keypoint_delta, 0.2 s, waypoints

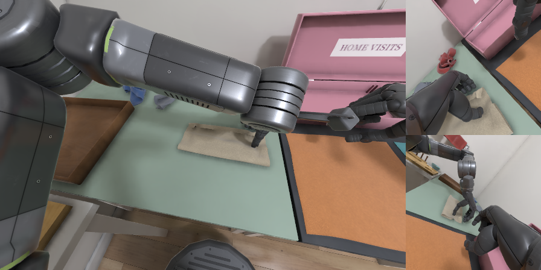R 285 244 186, -45 87 21, -78 -50 38, 25, tips 15 19 124, 15 75 125, 6 43 74, -10 40 66, -22 39 59. L 129 320 242, 0 100 0, -30 0 -95, 50, tips 15 -14 124, 21 -78 126, 4 -79 125, -13 -79 122, -28 -81 109. Base. Head 12 32. Camera 1116, -6 79 61, 100 7 0

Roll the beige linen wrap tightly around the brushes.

R500500500497497502504502498t500500500i500500500m500500499r500500500l500499500 L496488501507501520494501479t500488500i500513500m500512500r500512500l500512500 B500500500
